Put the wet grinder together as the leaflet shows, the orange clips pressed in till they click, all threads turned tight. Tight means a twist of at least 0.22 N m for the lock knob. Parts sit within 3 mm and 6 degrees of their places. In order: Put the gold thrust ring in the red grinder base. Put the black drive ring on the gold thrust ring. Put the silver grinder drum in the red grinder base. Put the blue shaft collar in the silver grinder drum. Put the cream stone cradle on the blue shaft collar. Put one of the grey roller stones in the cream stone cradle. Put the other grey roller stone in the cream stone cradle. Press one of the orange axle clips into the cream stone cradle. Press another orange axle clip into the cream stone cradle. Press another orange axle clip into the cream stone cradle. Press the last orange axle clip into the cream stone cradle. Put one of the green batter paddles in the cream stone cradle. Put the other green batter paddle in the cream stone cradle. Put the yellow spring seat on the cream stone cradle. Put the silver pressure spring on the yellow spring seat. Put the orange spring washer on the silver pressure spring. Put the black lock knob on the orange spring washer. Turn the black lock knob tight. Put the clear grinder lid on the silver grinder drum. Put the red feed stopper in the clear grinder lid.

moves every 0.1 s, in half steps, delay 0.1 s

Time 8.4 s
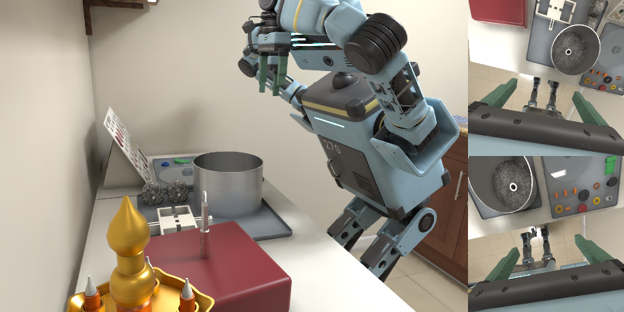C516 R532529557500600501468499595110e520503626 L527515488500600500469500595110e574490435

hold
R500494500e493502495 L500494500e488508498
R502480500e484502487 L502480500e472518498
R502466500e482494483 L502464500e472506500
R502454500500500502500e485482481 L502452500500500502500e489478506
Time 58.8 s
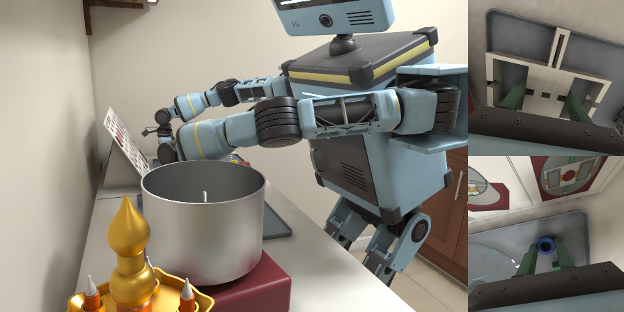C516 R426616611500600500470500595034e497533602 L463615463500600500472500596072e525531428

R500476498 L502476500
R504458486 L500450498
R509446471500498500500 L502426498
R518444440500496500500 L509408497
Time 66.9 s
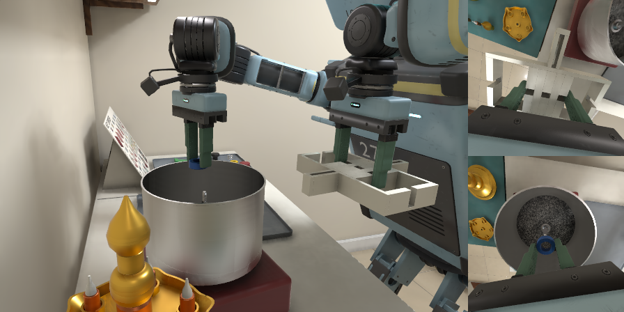C516 R485546399500600500439500579034e498502474 L551544375500600500459500591072e589481308

R510534502500498502500
R510542502
R510546504
R510548504
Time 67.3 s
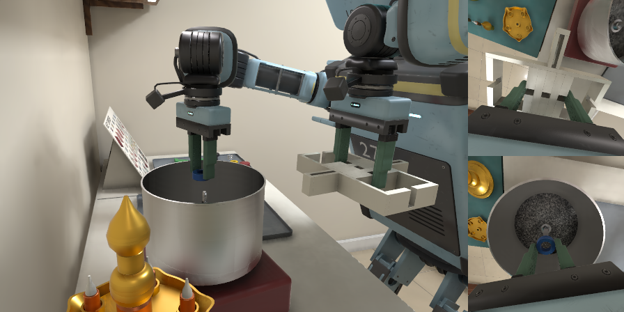C516 R487554399499600500438500579034e496507476 L551544375500600500459500591072e589481308

R506548501
R502548500
R500548500e498516502
R500550500
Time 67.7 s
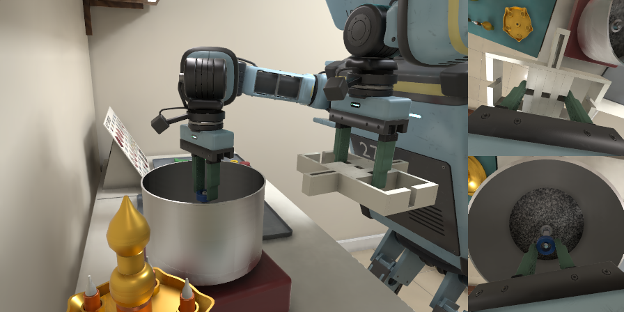C516 R488563400499600500438500579034e496511476 L551544375500600500459500591072e589481308

R500548500
R500548500
R500544500
R500538500
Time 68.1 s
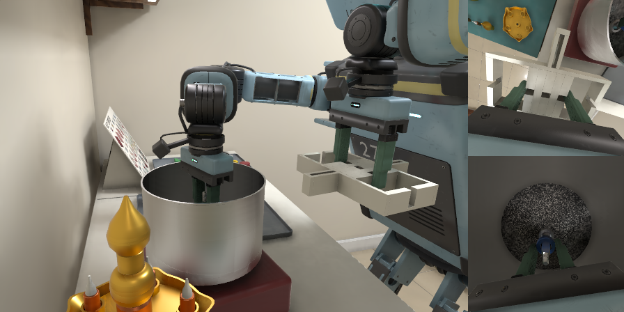C516 R488574400499600500438500579034e495516476 L551544375500600500459500591072e589481308

R500526500
R500516500
hold
R500502500
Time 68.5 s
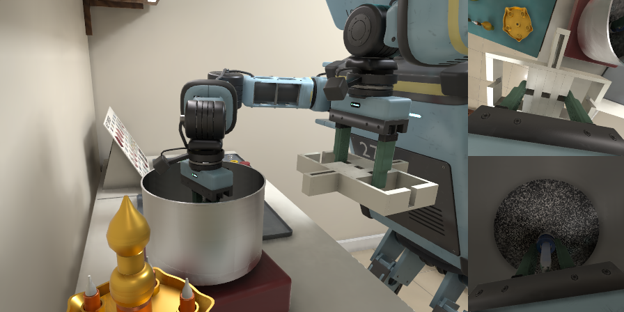C516 R487581400499600500438500579034e495519476 L551544375500600500459500591072e589481308

hold
hold
R500500500502500500511
hold
hold
